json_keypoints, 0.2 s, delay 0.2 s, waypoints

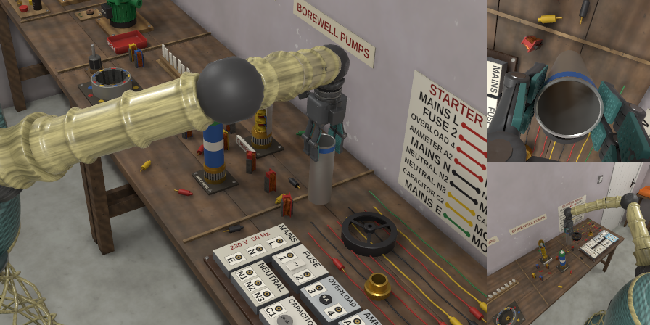R 787 -472 194, -1 0 -100, 97 -24 -1, 58. Base. Camera -386 -1409 1248, 56 58 -59, 72 -70 -1
{"arm": {"points": [788.1, -472.5, 314.3, 749.5, -462.8, 194.6, 824.8, -481.6, 194.0]}, "base": [0.0, 0.0, 0.000]}

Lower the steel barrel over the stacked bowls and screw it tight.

{"arm": {"points": [783.4, -459.9, 374.4, 749.2, -458.9, 254.5, 816.9, -461.6, 254.3]}, "base": [0.1, 0.0, 0.000]}
